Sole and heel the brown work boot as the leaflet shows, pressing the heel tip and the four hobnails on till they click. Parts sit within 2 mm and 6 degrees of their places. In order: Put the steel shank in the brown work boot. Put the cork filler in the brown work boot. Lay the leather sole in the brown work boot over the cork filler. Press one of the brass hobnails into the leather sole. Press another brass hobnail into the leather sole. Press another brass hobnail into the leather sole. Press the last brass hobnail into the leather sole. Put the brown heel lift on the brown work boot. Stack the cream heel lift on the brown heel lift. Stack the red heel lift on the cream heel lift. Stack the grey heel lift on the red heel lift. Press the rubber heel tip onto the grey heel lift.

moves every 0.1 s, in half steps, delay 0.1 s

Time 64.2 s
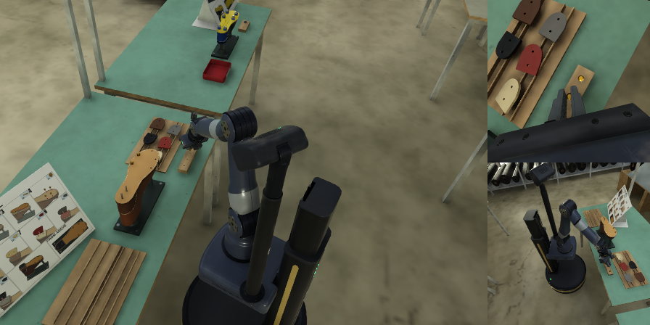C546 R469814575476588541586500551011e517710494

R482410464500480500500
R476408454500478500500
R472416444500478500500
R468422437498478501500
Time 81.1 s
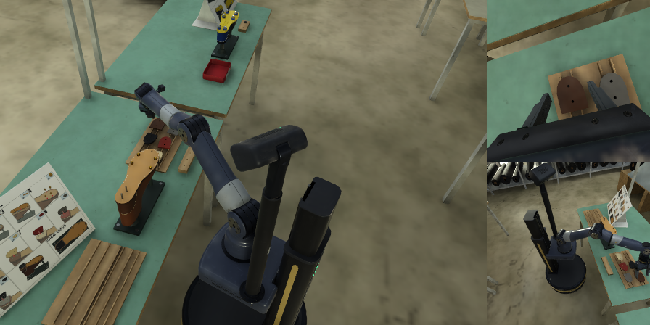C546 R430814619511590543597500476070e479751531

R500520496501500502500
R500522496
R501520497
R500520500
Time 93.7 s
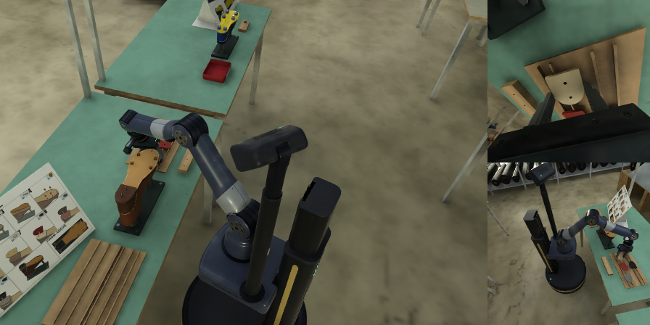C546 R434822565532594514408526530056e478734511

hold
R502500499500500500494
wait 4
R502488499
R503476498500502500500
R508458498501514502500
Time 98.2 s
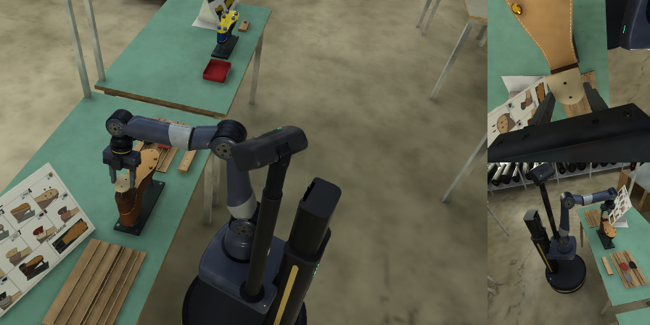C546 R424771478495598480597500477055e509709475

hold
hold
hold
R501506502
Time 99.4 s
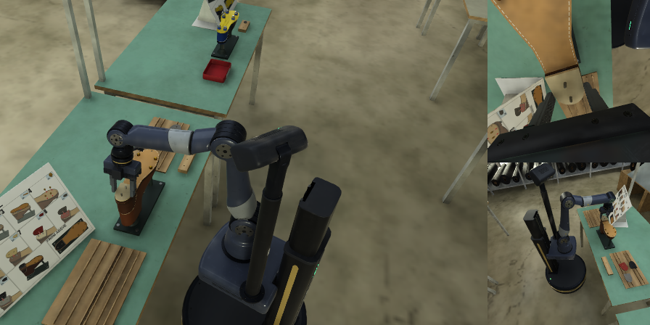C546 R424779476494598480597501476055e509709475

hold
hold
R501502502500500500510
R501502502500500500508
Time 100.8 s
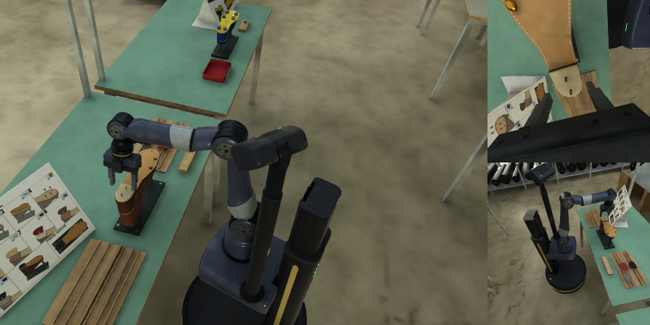C546 R424771479494598480597501476066e510708475

R519484597
R521490604
R521498604
R519504605
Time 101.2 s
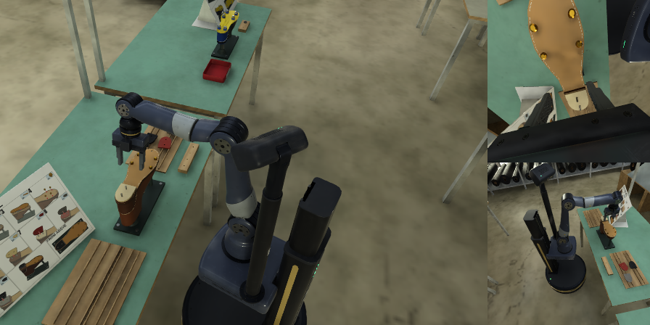C546 R428767500494598480597501476066e509709480

R519508605503498498500
R520512606510498497500
R520516606518496494500
R520520611527494494500
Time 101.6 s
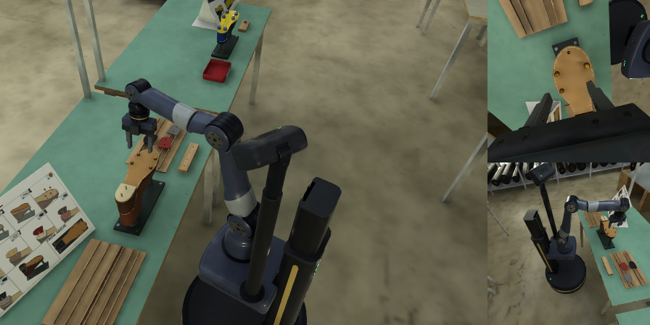C546 R431770523496599484597501477066e505711487

R521526608529492495500
R521530608531492494500
R520536606531492494500
R519540605531492494500
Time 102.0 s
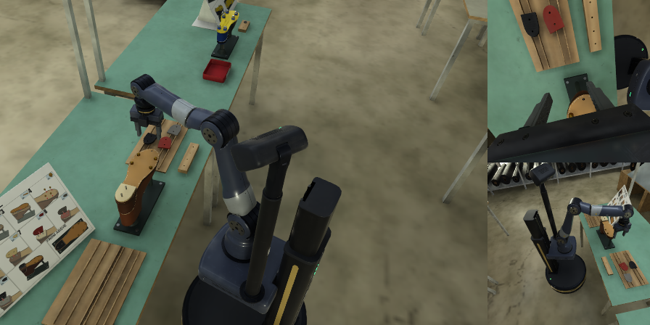C546 R435775547500600504598500483066e502713493

R519548600532492495500
R517554597532492495500
R514558589530492496500
R515566586532492495500
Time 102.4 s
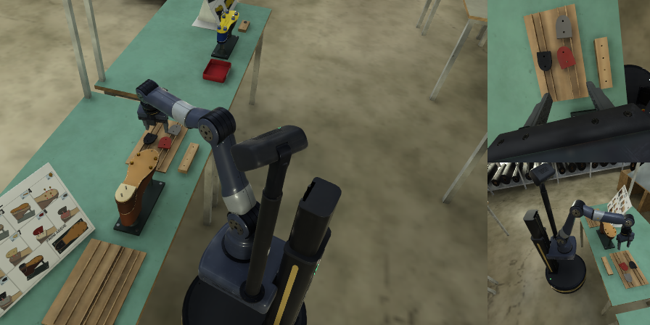C546 R439786568503596526599500488066e500716498

R514576575531492498500
R511580563530492499500
R508580546525492499500
R505574532518494499500
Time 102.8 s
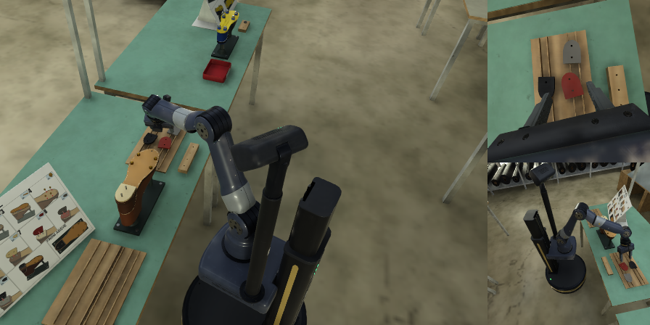C546 R441803584503589546600500493066e497719503

R503556517512498500500
R501538506
R502516499
R501504497500498500500
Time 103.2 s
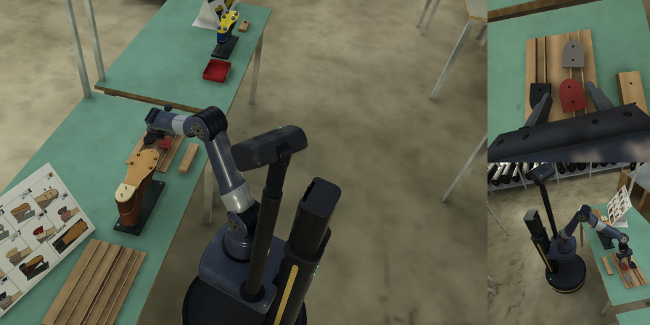C546 R442814588503585552600500495066e493722507

hold
hold
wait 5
R502508499
R502518499
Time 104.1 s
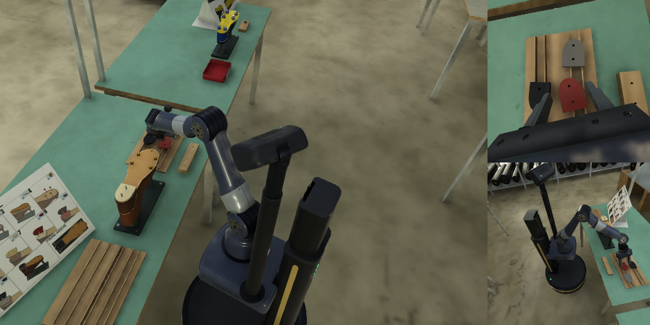C546 R442814588502585552600500496066e493722507

R502524499501502502500
R500524500
R500522500
R502518499
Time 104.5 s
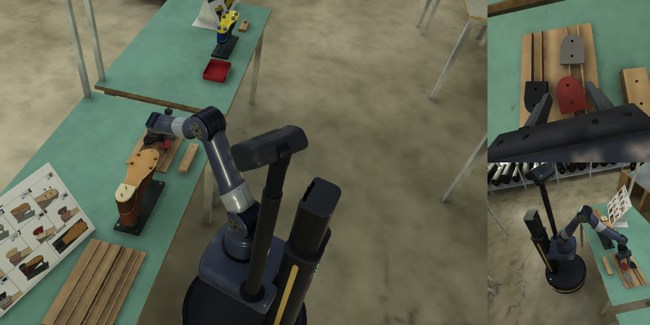C546 R442818588502585552600500495066e492723508

R502510499
hold
hold
R502498499500500500482
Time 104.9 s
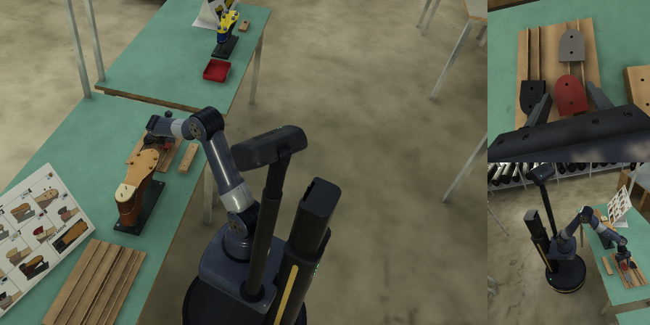C546 R441821588502585552600500495066e491724509

hold
hold
hold
hold
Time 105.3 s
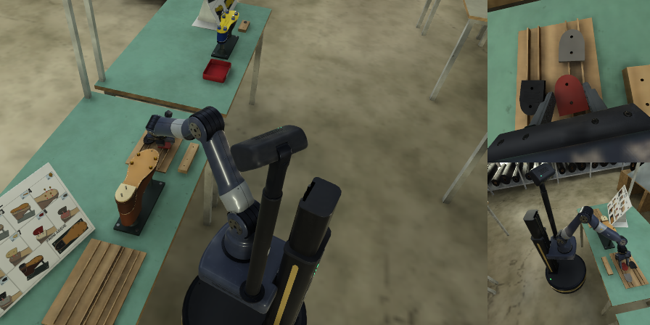C546 R442821588502585552600500495053e491724509

R502498499500500500495
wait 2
R500488500
R500472500500498500500
R500450496500490500500
R499434491500478500500
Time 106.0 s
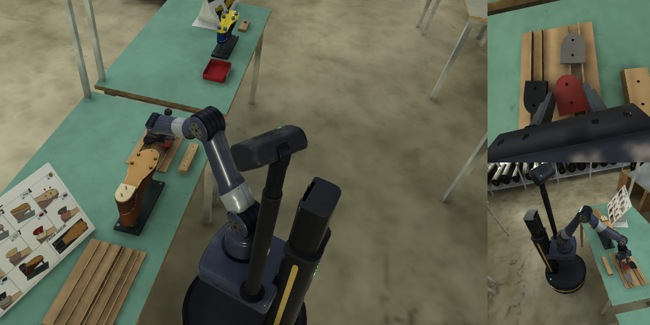C546 R441817588502585552600500496053e492723508

R497418483500460500500
R496410472498444501500
R493410460498436501500
R491416452500436500500
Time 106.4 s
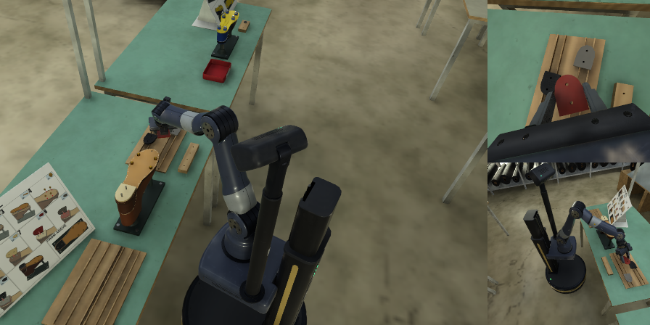C546 R440800583484585550596501529053e502716501

R488420444500434500500
R488428435500434500500
R486436427500434500500
R484444421499434498500
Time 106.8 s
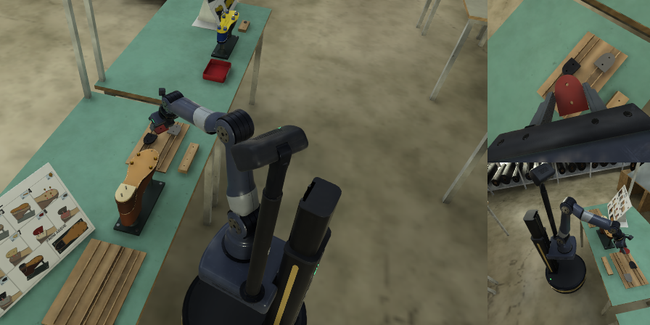C546 R438783570463585537570500571053e513710490

R483450415497434499500
R484456412498434501500
R484462408498434501500
R484470405499434498500
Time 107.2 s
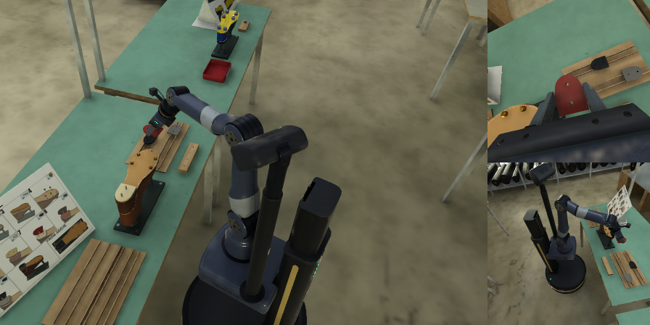C546 R435773551450585515529500596053e520707483

R483476403499432498500
R483480403497432499500
R484484401497432499500
R484488401498434501500
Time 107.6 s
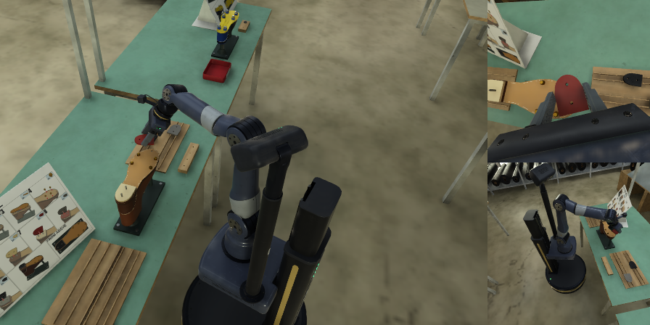C546 R431767530449585490479500598053e522707479

R483492399498434501500
R484496401499434498500
R485500402499434498500
R486502400499432498500
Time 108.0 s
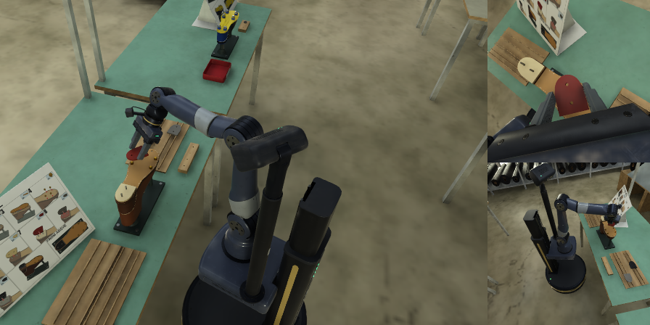C546 R428766509460585467436499576053e520707479

R486508400499432498500
R485510402498436501500
R487516410497448499500
R490518423499460498500
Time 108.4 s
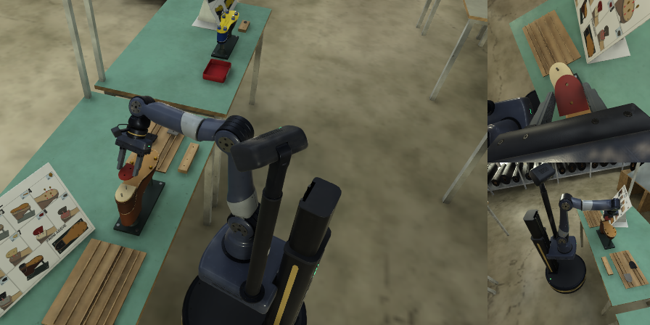C546 R425767488480585452408499538053e513708480

R493518444500476500500
R497516467
R499510487500498500500
R501502497
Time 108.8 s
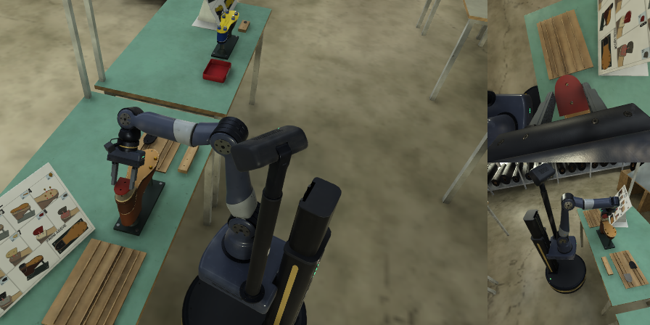C546 R424771477487585449403500524053e509709479

hold
hold
R503506501
R503512501498500501500
R501514502
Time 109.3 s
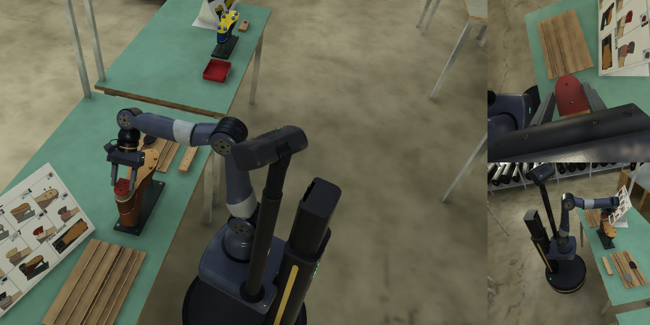C546 R424772477488585449403500523053e509709479

R501514502
R503514501
R503516501
R502516499
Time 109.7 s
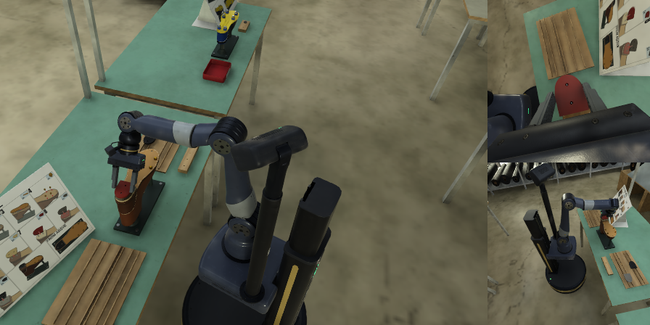C546 R424775477488585449403500523053e509709479

R500512500
hold
hold
R503500501500500500510
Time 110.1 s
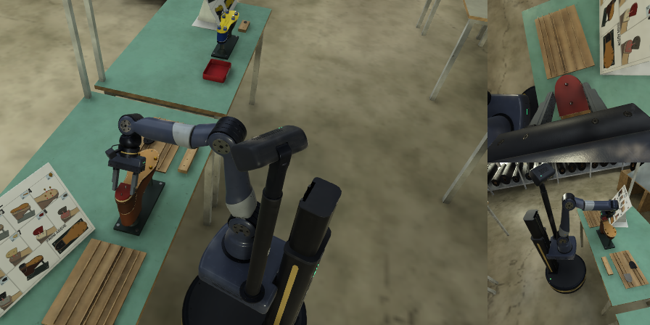C546 R424778477488585449403500523053e508709479

R503500501500500500508
hold
hold
hold
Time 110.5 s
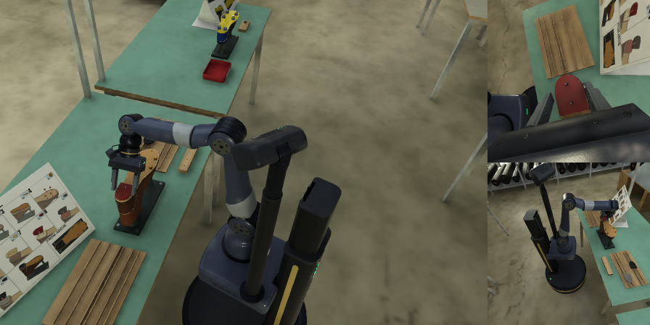C546 R424778477488585449403500523061e508709479

hold
R500488500
R502474503
R506464518500504500500
R509460539500512500500
R512468565502528499500
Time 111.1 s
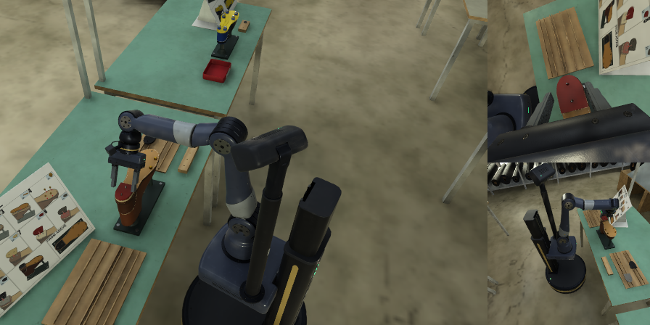C546 R424773478487585449403500524061e509709479

R518480582502544499503
R520488590502556499500
R519492593502562499500
R517496594503564498500
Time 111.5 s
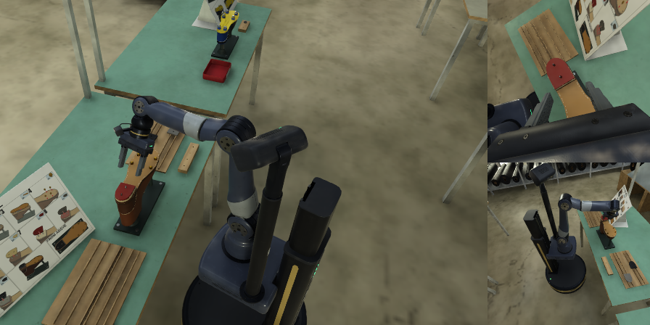C546 R427768495473586456415500552064e515708480

R519500597503564498500
R521502596503564498500
R520506595502562499500
R519508593502562499500
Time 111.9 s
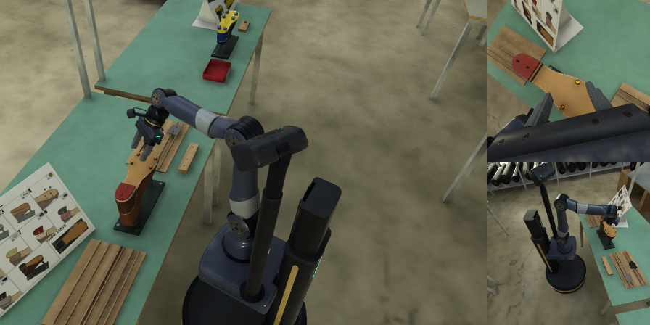C546 R431768515457587474449500586064e521707479

R518510596502564496500
R520512595502564496500
R520516595501564497500
R521518596501564497500
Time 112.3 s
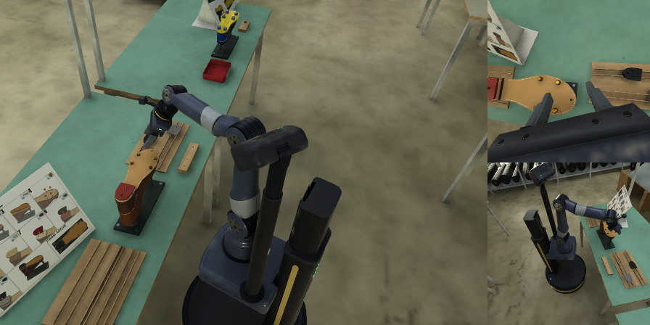C546 R434770536452587496493500600064e522707480

R520520595501564497500
R518524591501564497500
R519526593501564497500
R520528590501562497500
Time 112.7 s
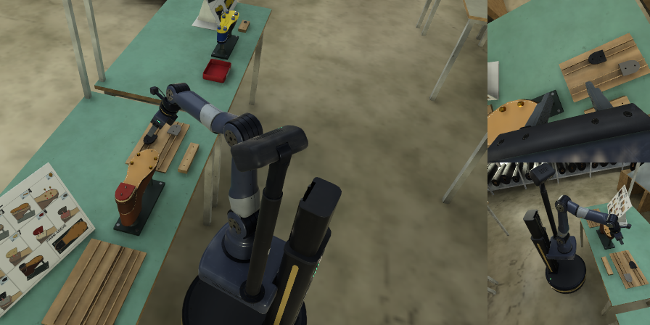C546 R438774556457588518541501591064e519708484

R521530587501564497500
R521534587501564497500
R519538588499564498500
R519542584499562498500
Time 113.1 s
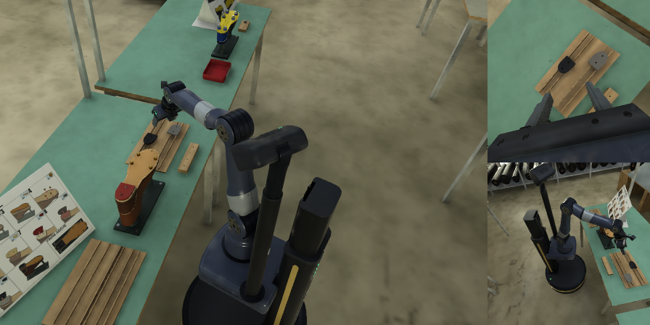C546 R443781576472589535578500562064e512710493

R519548581499564498500
R518552580499564498500
R517556573499562498500
R519564568500564500500
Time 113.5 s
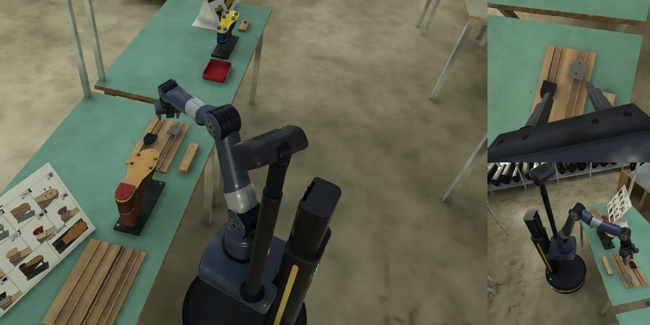C546 R446791594491590542598500520064e503717506

R517568562500562500500
R514570548500550500500
R510568533500534500500
R506552518500518500500
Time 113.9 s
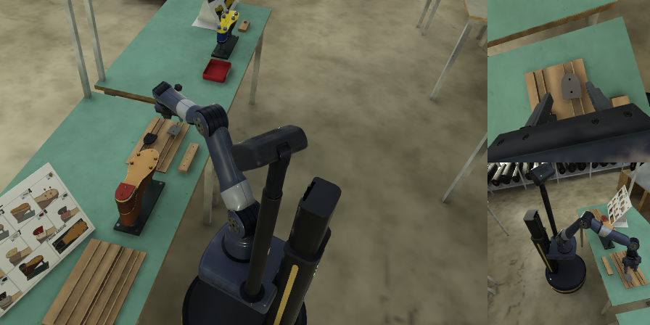C546 R449805607510591541597500476064e494729520

R504532507500506500500
R503514501
R502504499
hold
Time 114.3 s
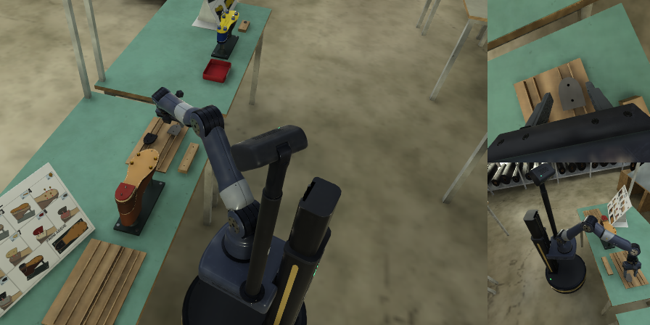C546 R450814610514591540595499468064e491734524

hold
R502508499
R502518499501500502500
R500524500
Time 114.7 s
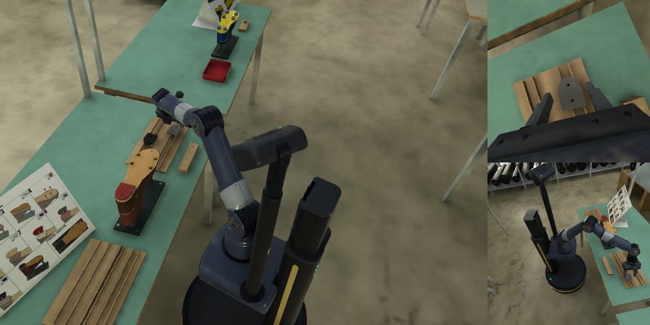C546 R450815610513591540595500469064e491734524

R501524497
R501522497
R502516499
R500508500
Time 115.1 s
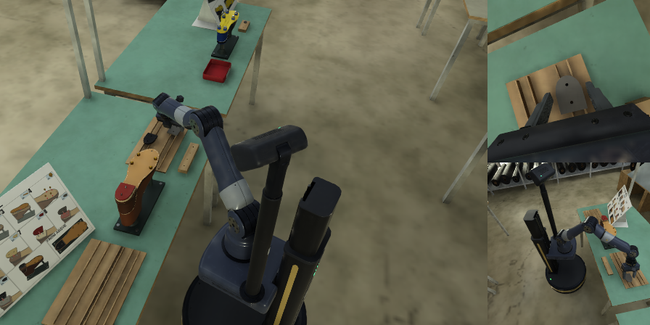C546 R450821610513591540595500468064e490735525

R502502499
hold
R502498499500500500482
hold
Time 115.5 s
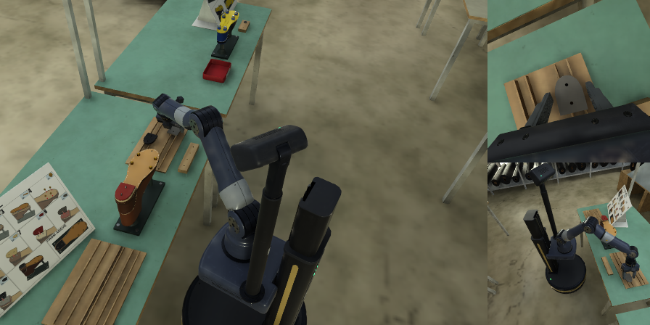C546 R450821610513591540595500468063e490736525

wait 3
R502498499500500500494
hold
hold
R502488499
R501474497
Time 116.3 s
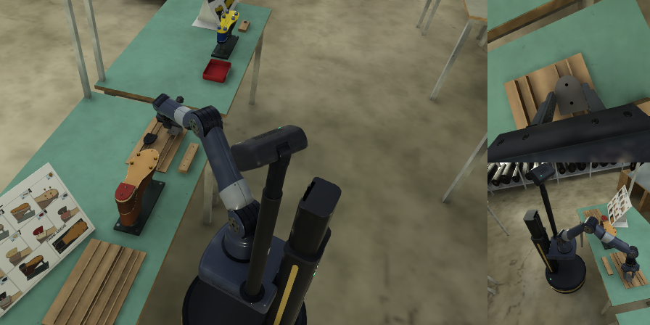C546 R450821610513591540595500468050e490736525

R498454489501494502500
R495440480500482500500
R493430465500466500500
R490426450500450500500
